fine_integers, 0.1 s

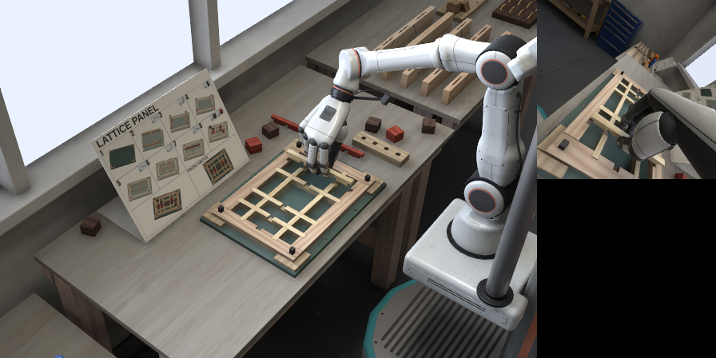R 475 141 60, 1 2 -100, 0 100 2, 9, tips 21 51 177, 34 81 178, 9 82 178, -14 60 79, -31 59 72. Base. Camera -312 1368 1318, 47 -58 -67, -78 -63 0
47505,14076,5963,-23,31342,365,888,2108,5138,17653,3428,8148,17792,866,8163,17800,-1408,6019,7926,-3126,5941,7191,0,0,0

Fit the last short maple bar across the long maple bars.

47429,14251,5549,-24,31184,811,0,2295,6541,17243,3272,7382,17531,863,7406,17494,-1428,6052,7907,-3071,5938,7176,1,14,0
